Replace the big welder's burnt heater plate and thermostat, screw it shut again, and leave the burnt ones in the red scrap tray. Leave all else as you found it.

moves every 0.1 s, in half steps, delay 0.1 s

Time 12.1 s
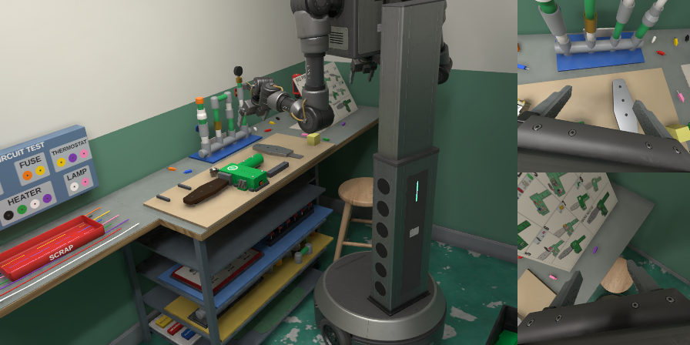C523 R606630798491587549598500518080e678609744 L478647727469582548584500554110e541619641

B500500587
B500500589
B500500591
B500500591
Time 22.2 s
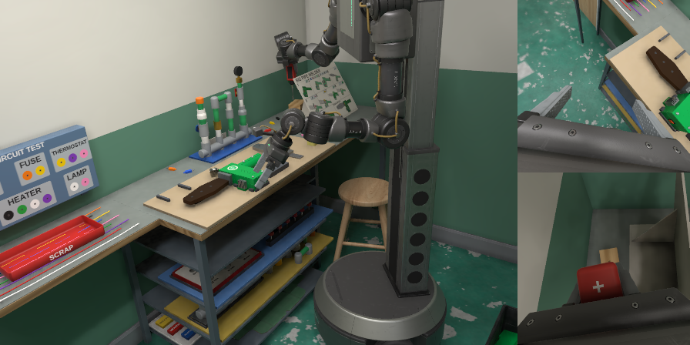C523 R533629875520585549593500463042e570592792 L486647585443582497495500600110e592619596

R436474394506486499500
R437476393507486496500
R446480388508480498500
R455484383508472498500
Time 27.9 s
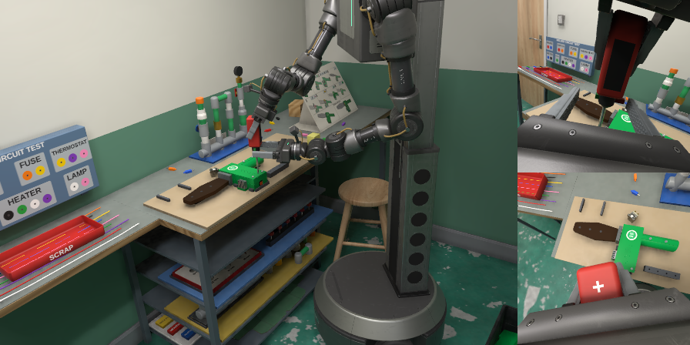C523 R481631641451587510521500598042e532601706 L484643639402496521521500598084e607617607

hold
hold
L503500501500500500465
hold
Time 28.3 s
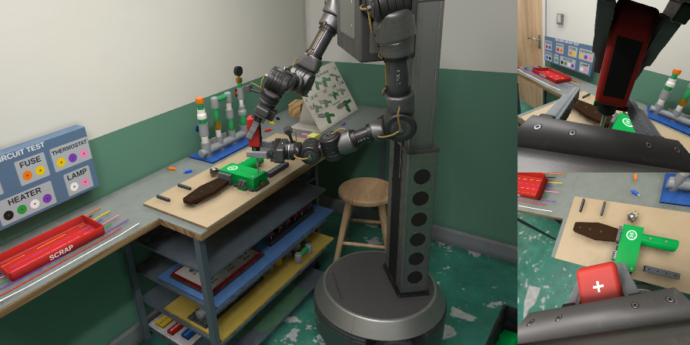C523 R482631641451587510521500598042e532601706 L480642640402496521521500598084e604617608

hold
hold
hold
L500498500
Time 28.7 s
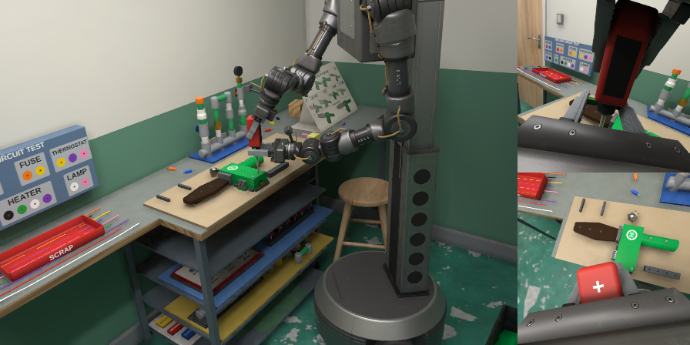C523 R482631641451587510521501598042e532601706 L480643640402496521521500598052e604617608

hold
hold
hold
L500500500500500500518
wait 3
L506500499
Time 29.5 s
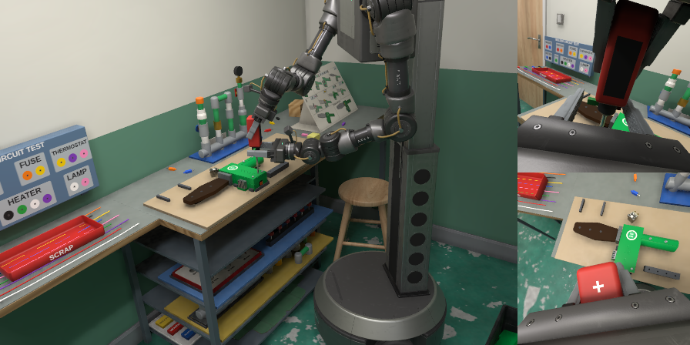C523 R482631641451587510521500598042e532601706 L480642640402496521521500598070e604617608

L536500491
L567502481499500498500
L576504464499498489500
L557504447496494481500
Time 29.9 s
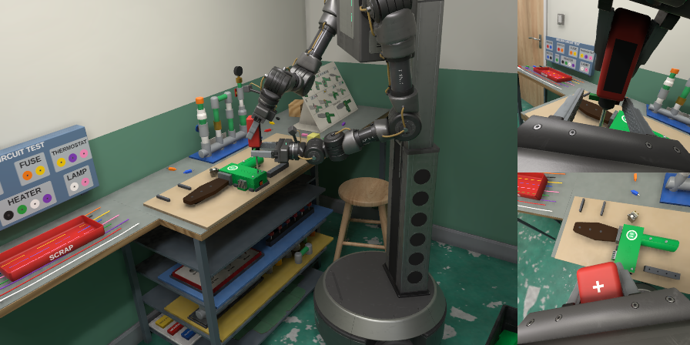C523 R481631641451587510521500598042e532601706 L485643638402497521521500598070e609616606

L527506434495492471500
R497498504 L501508428493490463500
R492502527502492499500 L486508425493490458500
R486506553502484499500 L484508426494488457500
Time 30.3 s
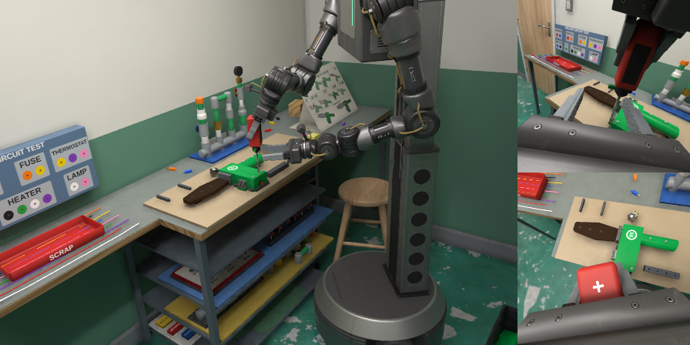C523 R482630641451586510521500598042e532601706 L493644629402511518518500598070e619614602

R485508568500480500500 L486508423495488459500
R487506562500480500500 L488506426495488459500
R492504539 L487506424495490459500
L486506423496488456500
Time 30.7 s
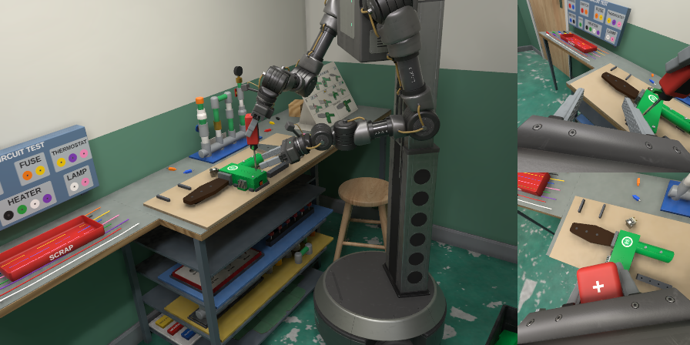C523 R479632651450587505510500599042e535605716 L490645613409540509510500599070e617615599

L487508420499488457500
R501498497 L489508424499488457500
L490508425499490457500
L489504428499490457500
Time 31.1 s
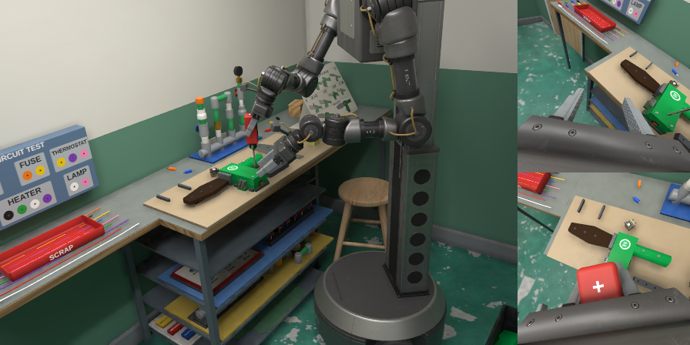C523 R478632653450587505508499600042e536605718 L487647599423563502503499600070e608617593

L492504436500490463500
L494502448499492470500
L498502469
L500500488501498493500
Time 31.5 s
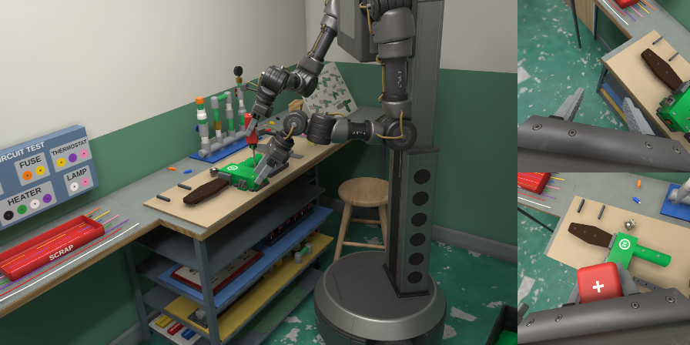C523 R479632653450587505508499600042e536605718 L486647586440580498496500600070e594618589

hold
hold
hold
R489510485
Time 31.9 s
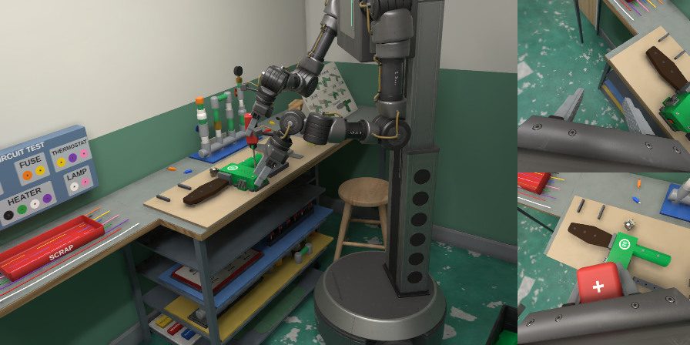C523 R479632653450587505508500600042e536605718 L486647585443582498495500600070e591619592

R482520476498500501500
R483518478
hold
R499498498
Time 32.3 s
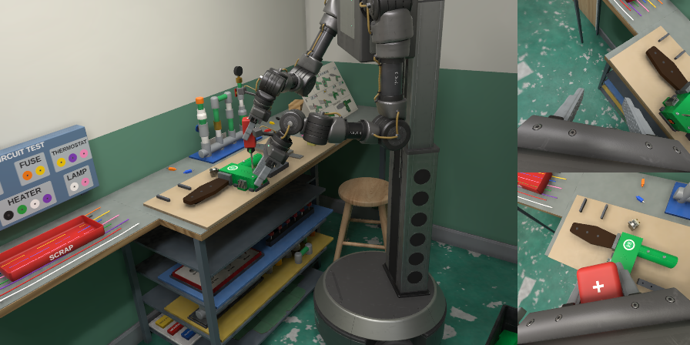C523 R476635650450587504508500600042e533604717 L485648585443582498495500600070e591619592

hold
hold
R501504502
R501512502501498502500
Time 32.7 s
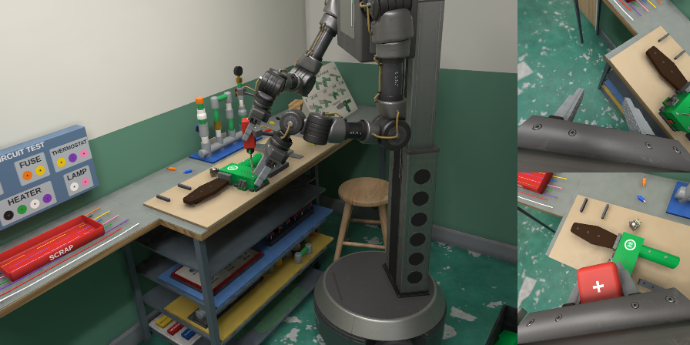C523 R476635650450586504508500600042e533604717 L486647585443582498495500600070e591619592

R501522502
R500524500
R500520500
hold
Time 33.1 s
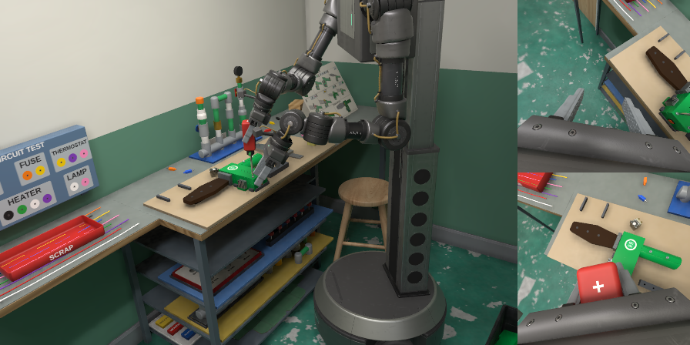C523 R476638650450586503507500600042e533604718 L486647585442582498495500600070e591619592

R497518502
hold
hold
hold
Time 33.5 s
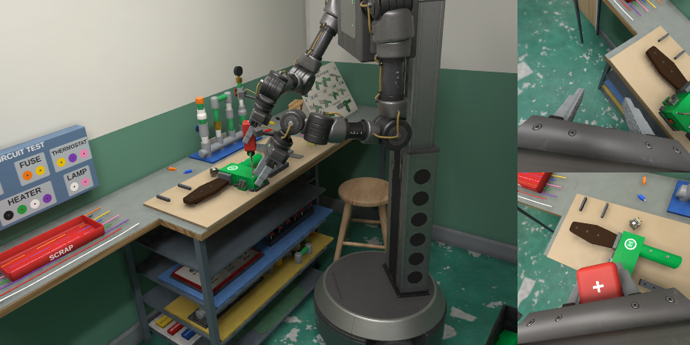C523 R476638650449586504508500600042e533603718 L486647585442582498495500600070e591619592

R498518501
hold
hold
hold
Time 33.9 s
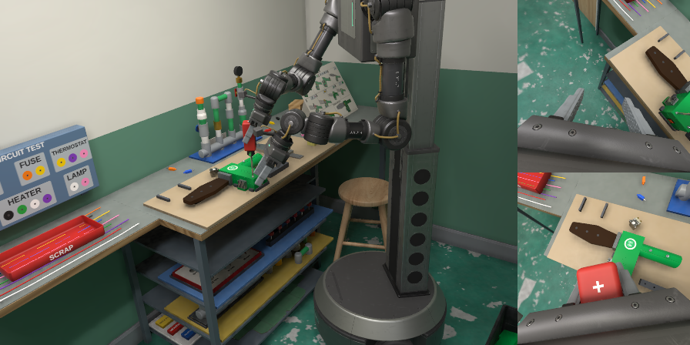C523 R476638650449586504509500600042e533603718 L486647585442582498495500600070e591619592

hold
hold
R498518501
hold
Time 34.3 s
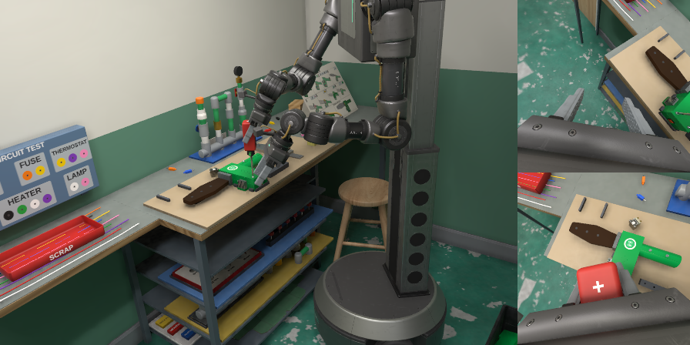C523 R476638650449586504509500600042e533603717 L486647585442582498495500600070e591619592

hold
hold
hold
R498518501
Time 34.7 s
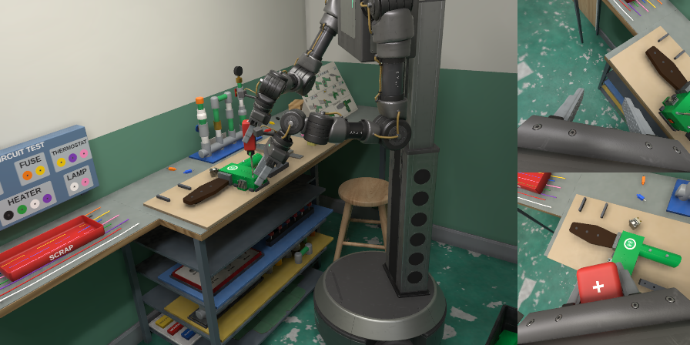C523 R476637650449586504509500600042e533603717 L486647585442582498495500600070e591619592

hold
hold
hold
R500518500
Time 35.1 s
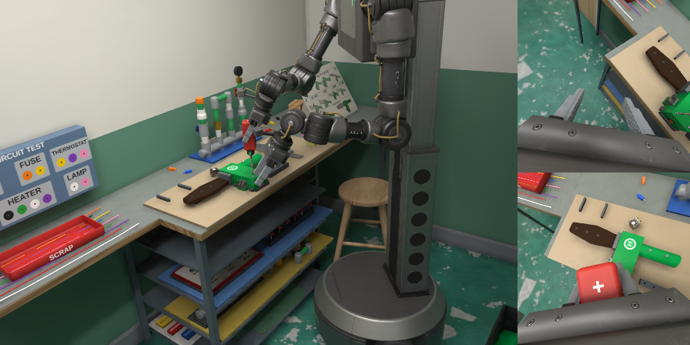C523 R476637650450586504509501600042e533603717 L486647585442582498495500600070e591619592

hold
hold
hold
hold
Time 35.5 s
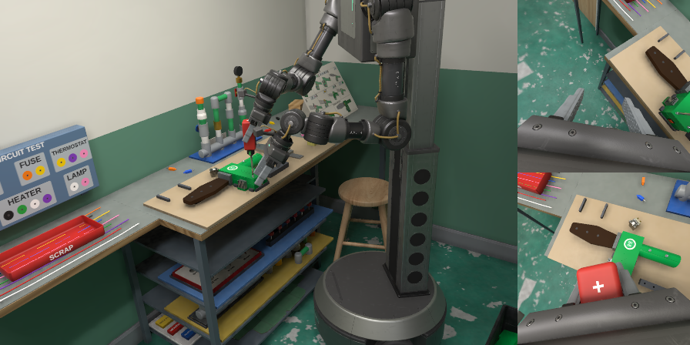C523 R476637650449586504509501600042e533603717 L486647585442582498495500600070e591619592

R498518501
hold
hold
hold
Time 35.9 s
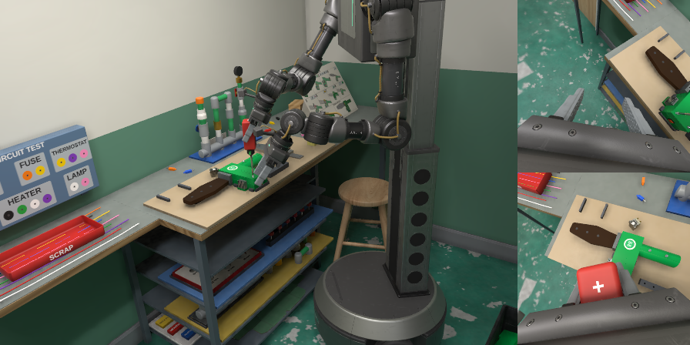C523 R476637650449586504509501600042e533603717 L486647585442582498495500600070e591619592

hold
hold
R498520501
R497518502
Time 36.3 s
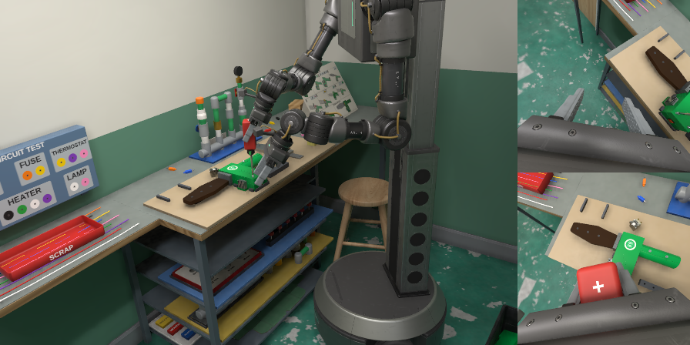C523 R476636650449586504508500600042e533603717 L486647585442582498495500600070e591619592

R497512502
R497506504
R499504503
hold
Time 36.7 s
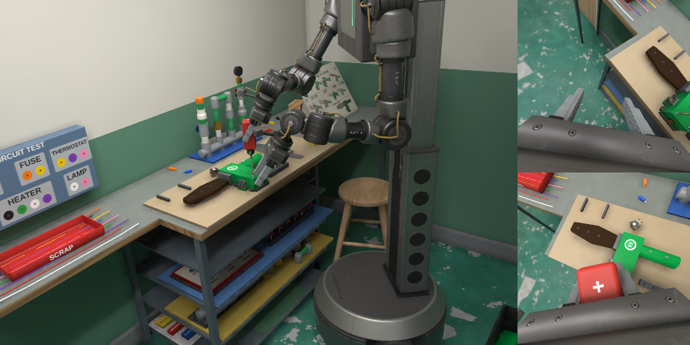C523 R476636650449586504507500600042e533604717 L486647585442582498495500600070e591619592

hold
hold
hold
R498486501
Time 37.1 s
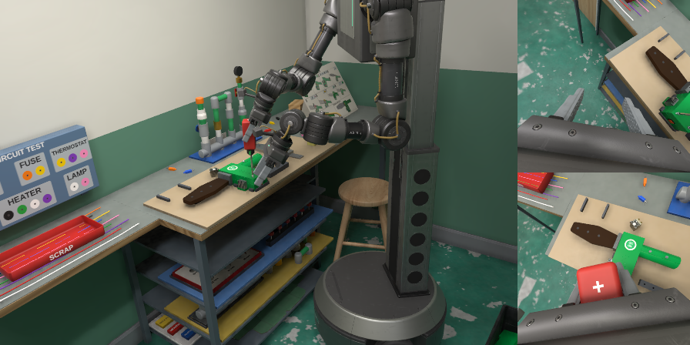C523 R476636650449586503507500600042e533604718 L486647585442582498495500600070e591619592

R503472505
R518472524
R537488546
R547502559
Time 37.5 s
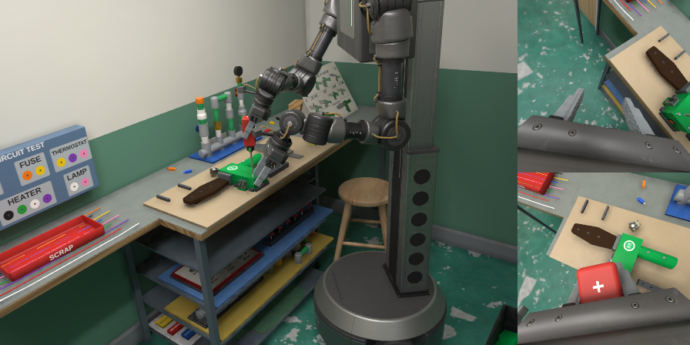C523 R477633651449586504507500600042e534604718 L485648585443582498495500600070e591619592

R544504553
R529502534
hold
hold
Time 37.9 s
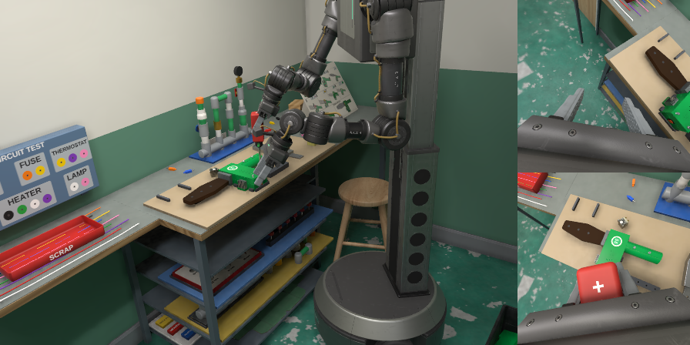C523 R485634661449586503507500600042e540608727 L486647585442582498495500600070e591619592

hold
hold
R500512500499502498500
R500526500
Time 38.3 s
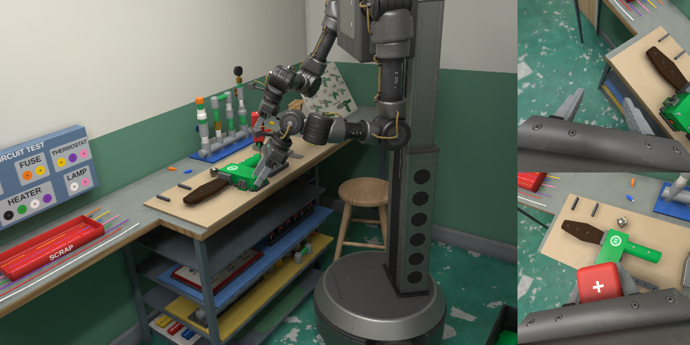C523 R485634661449586504507500600042e540608727 L485648585443582498495500600070e591619592

R499534498
R499530498
R500520500
hold
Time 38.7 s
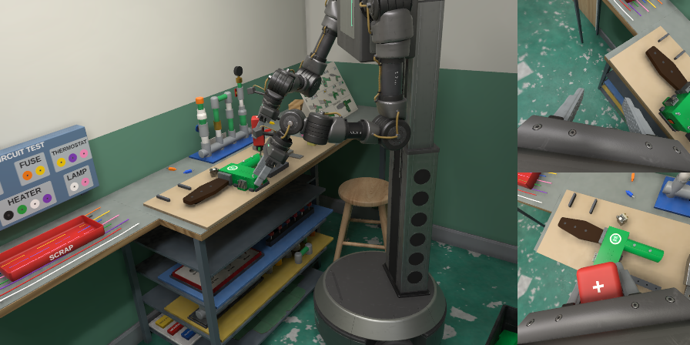C523 R484638661450587504508500600042e540608727 L486647585442582498495500600070e591619592

hold
hold
hold
hold
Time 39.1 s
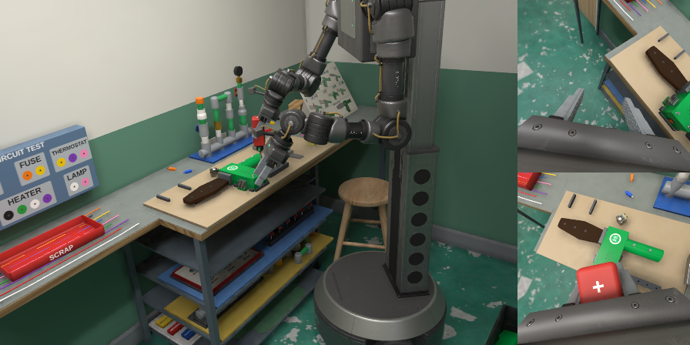C523 R485638661450586505509500600042e539608728 L486647585442582498495500600070e591619592

R499518498
hold
hold
R497518499
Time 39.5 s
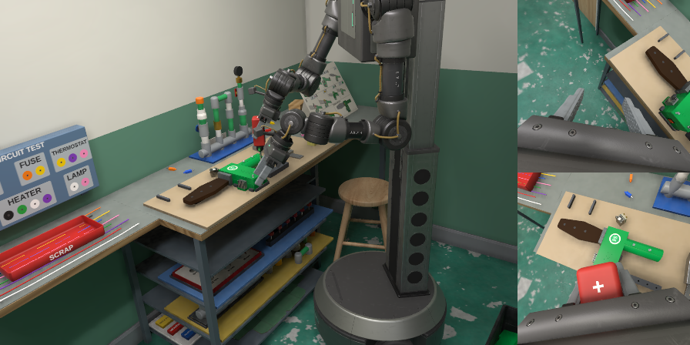C523 R485638661450586505510500600042e539608728 L486647585442582498495500600070e591619592

hold
R497518499
hold
R497518499
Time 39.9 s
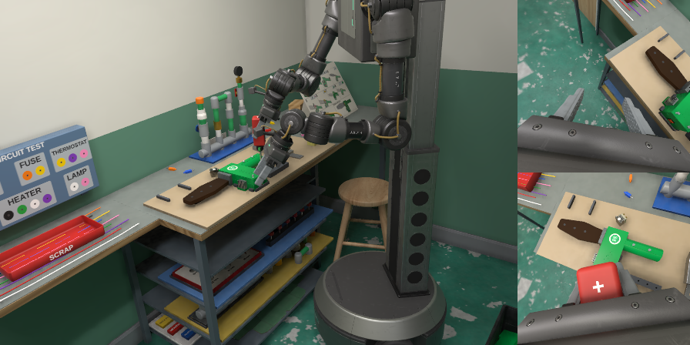C523 R485638661449586505510500599042e539608728 L486647585442582498495500600070e591619592

hold
R499518498
hold
R497518499
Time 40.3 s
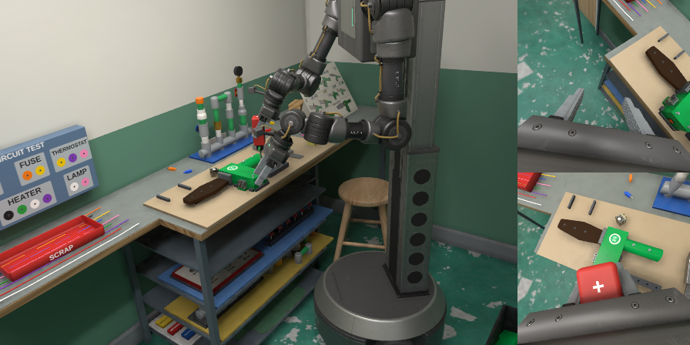C523 R485637661450586505510500599042e539608728 L486647585442582498495500600070e591619592

R497518499
hold
R499518498
hold
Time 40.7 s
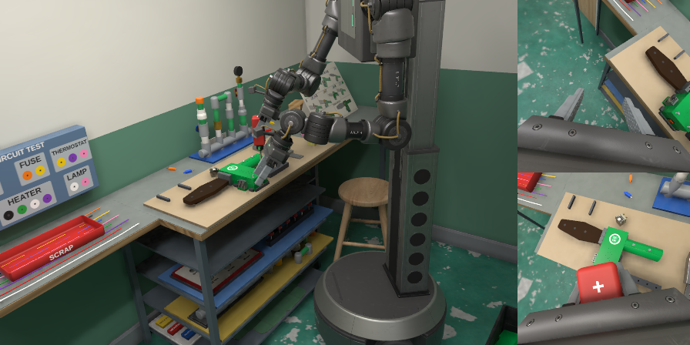C523 R485637661450586505510500599042e539608728 L486647585442582498495500600070e591619592

R499518498
hold
R499518498
hold
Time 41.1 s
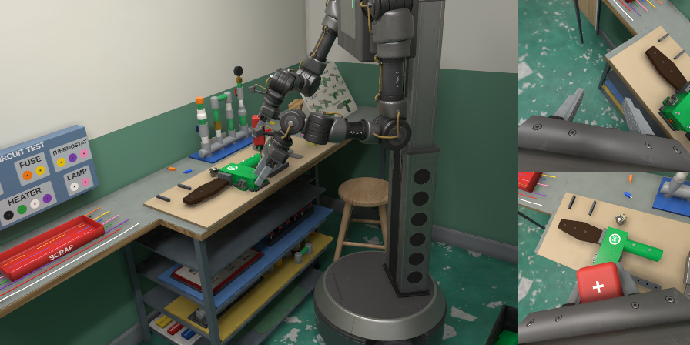C523 R485637661449586505510500599042e539608728 L486647585442582498495500600070e591619592

R498518497
hold
R497518499
R499518498
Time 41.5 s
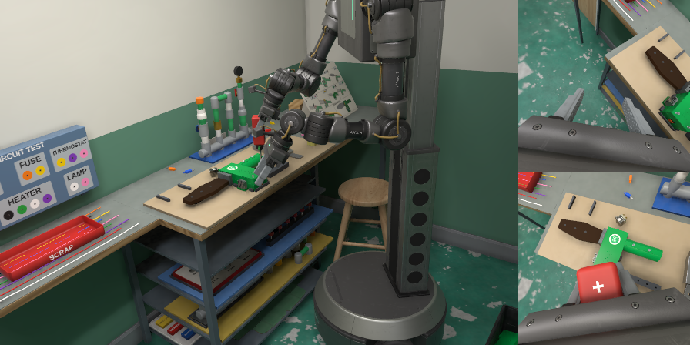C523 R485637661450586505510500599042e539608727 L486647585442582498495500600070e591619592

hold
hold
R497518499
R499512498
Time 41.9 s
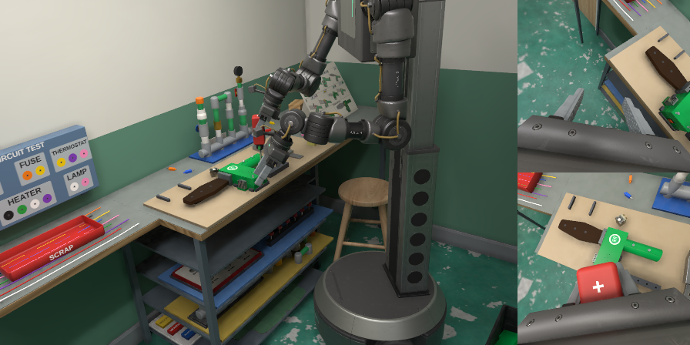C523 R485636661450586505510500599042e539608727 L486647585442582498495500600070e591619592

R498506501
hold
R498506501
hold
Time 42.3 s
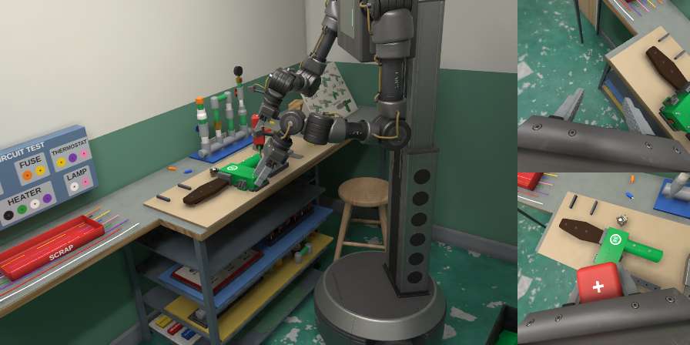C523 R484636661450586504508500600042e540608727 L486648585443582498495500600070e591619592

hold
hold
hold
R500488500
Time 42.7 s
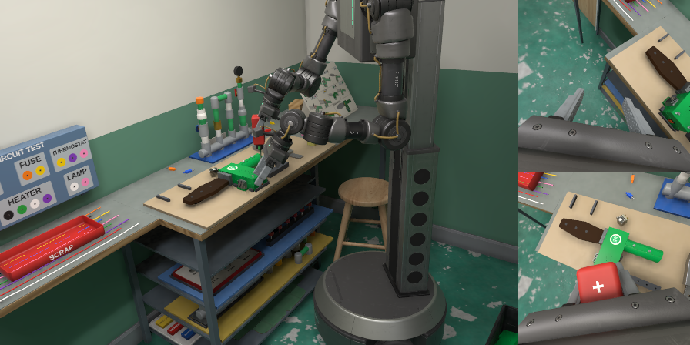C523 R485636661450586504508500600042e540608727 L486647585442582498495500600070e591619592

R497474504e511506487
R483472523
R470486549
R454498574
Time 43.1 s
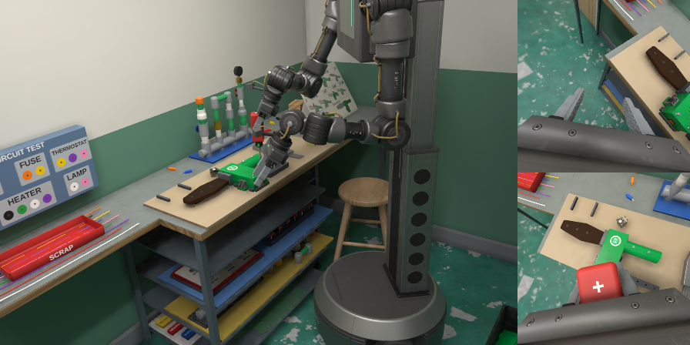C523 R483633661450587504508501600042e541609726 L485648585443582498495500600070e591619592

R445502586
R441502591
R444502589
R451500576
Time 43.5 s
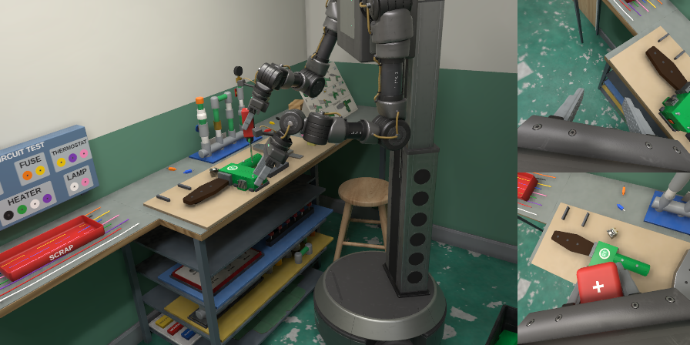C523 R474634676450587504508500600042e545610733 L485647585443582498495500600070e591619592

R463500560
R478500535
hold
hold
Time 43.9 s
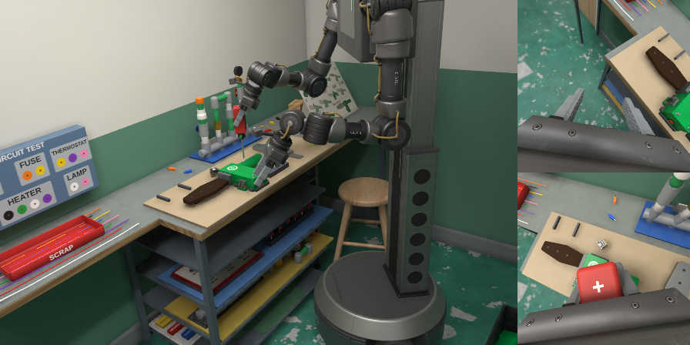C523 R466634688450587504508500600042e547611736 L485647585443582498495500600070e591619592

hold
hold
hold
R500508500
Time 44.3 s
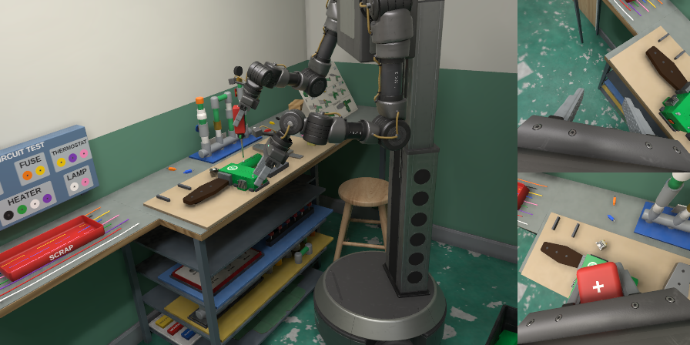C523 R466634689450586504508500600042e547611736 L485648585443582498495500600070e591619592

R498522501
R498532501
R500530500
R501518502
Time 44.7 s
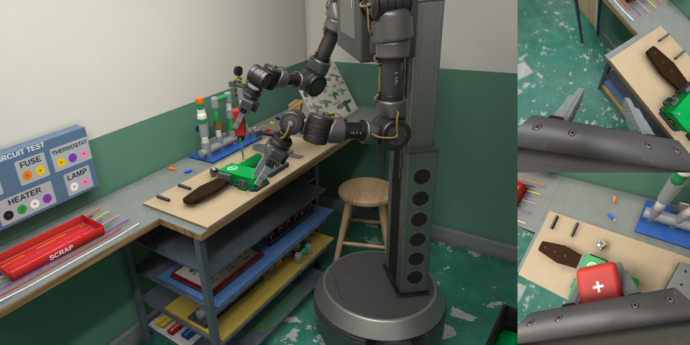C523 R466638689450586504508500600042e546610738 L485648585443582498495500600070e591619592

R500518500500500500500
hold
R498518501
hold
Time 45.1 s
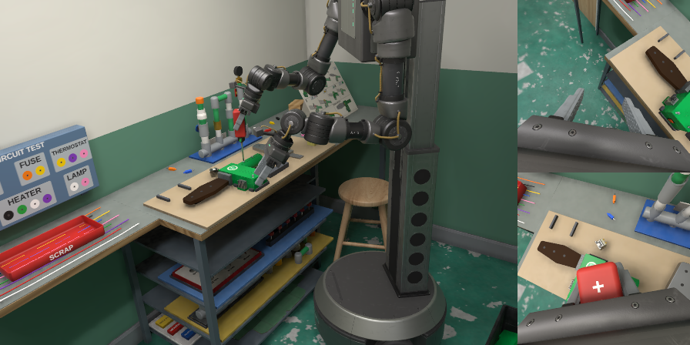C523 R466638689450586504508500600042e546610739 L486647585442582498495500600070e591619592

hold
R500518500
hold
R500520500
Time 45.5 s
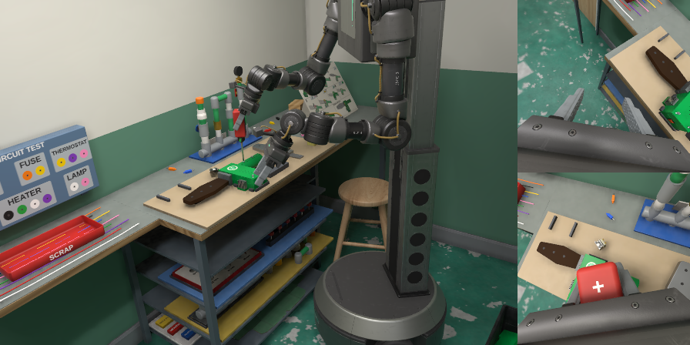C523 R466638689450586505510500600042e545610739 L486647585442582498495500600070e591619592

hold
hold
R497520499
hold
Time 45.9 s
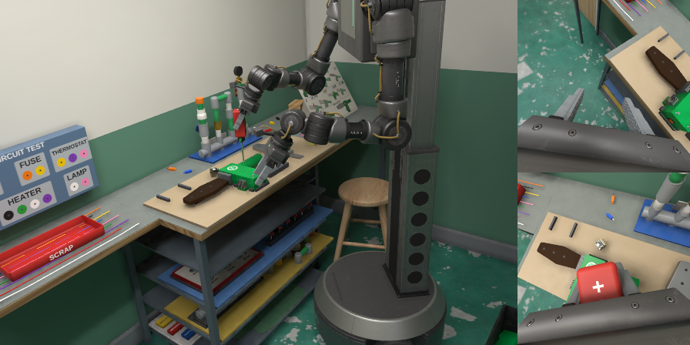C523 R466638689449586505510500599042e545610739 L486647585442582498495500600070e591619592

R497520499
R499520498
hold
R499520498
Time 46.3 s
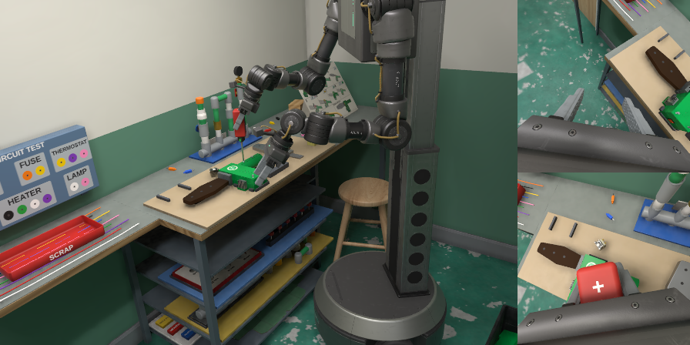C523 R466638689450586505510500599042e545610739 L486647585442582498495500600070e591619592

hold
R499520498
hold
R497520499
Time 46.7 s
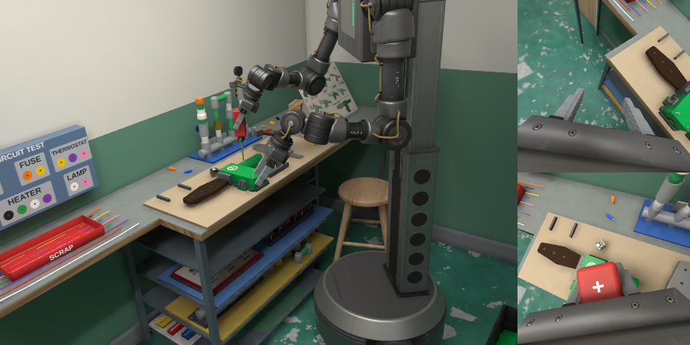C523 R466637689450586505510500599042e545610739 L486647585442582498495500600070e591619592

hold
R497520499
hold
R499520498
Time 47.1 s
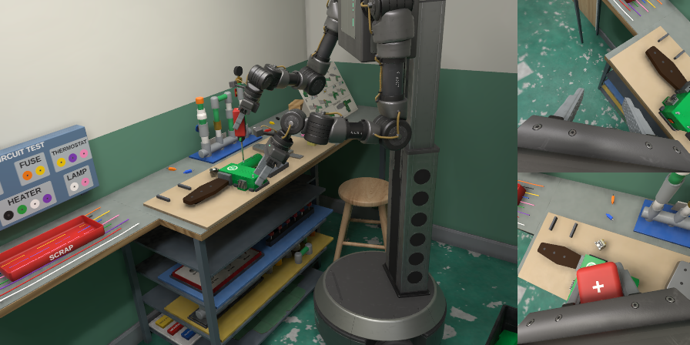C523 R466637689450586505510500599042e545610739 L486647585442582498495500600070e591619592

hold
R499520498
hold
R497520499
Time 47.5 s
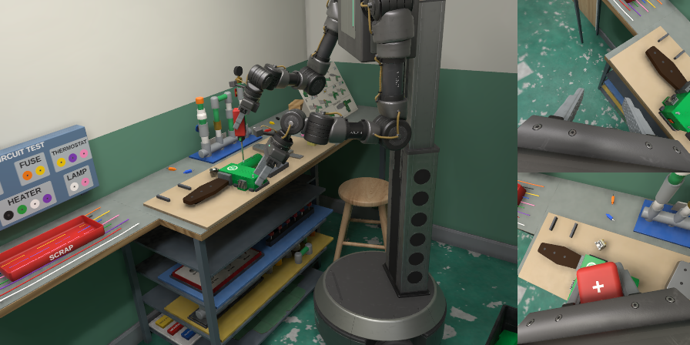C523 R466637689450586505510500599042e545610739 L486647585442582498495500600070e591619592

hold
hold
R499520498
hold
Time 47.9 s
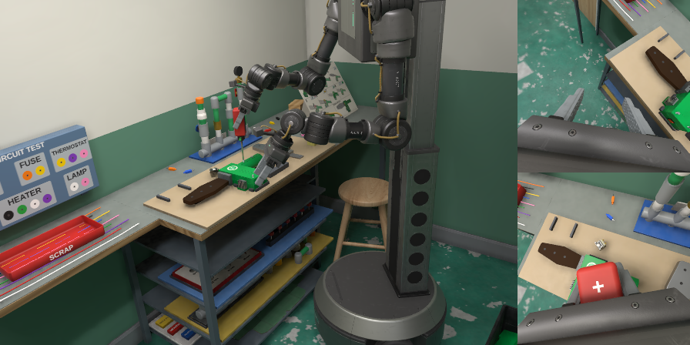C523 R466637689450586505510500599042e545610738 L486647585442582498495500600070e591619592

hold
R498516501
R501508502
R499504503
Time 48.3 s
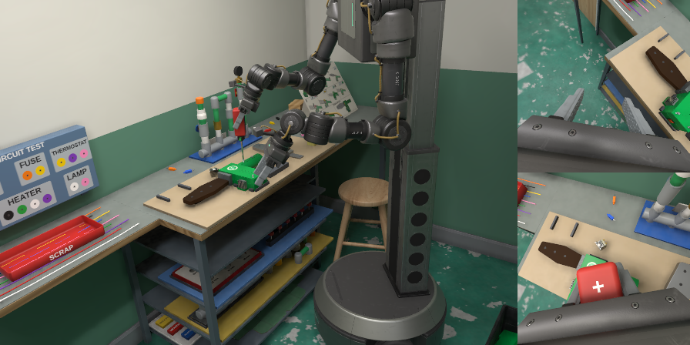C523 R466636688450586505508499600042e545610738 L486647585442582498495500600070e591619592

hold
hold
hold
hold
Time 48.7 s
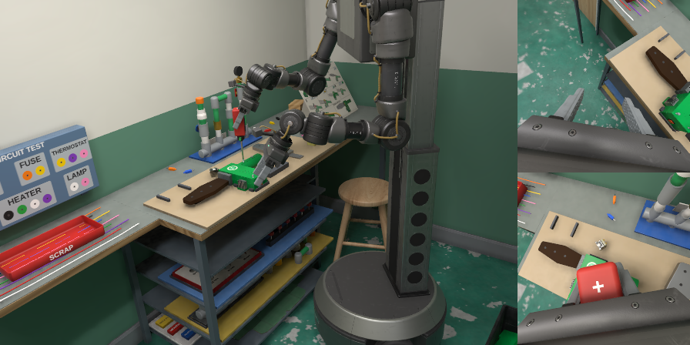C523 R466637689450586504508500600042e546610738 L486647585443582498495500600070e591619592

R501488502
R503474505
R517472522
R538486543
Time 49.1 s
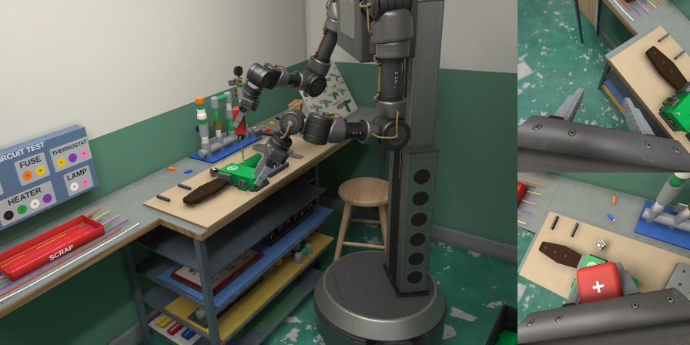C523 R466636689450587504508500600042e547611736 L485647585443582498495500600070e591619592

R548500556
R544502553
R527502535
hold
